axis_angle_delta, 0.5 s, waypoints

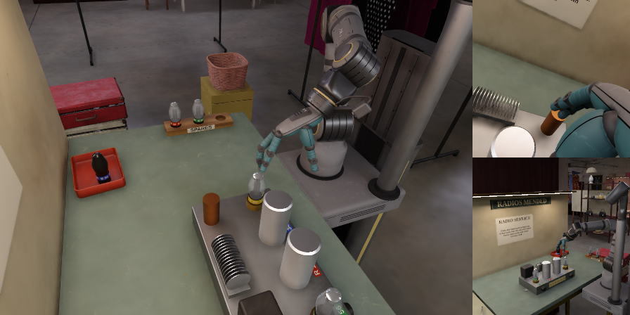R 339 235 237, 10 31 -95, 94 -34 -1, 81, tips 13 -11 103, 18 89 104, 4 89 106. Base. Camera 605 622 618, -30 -72 -62, -94 35 4

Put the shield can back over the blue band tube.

done
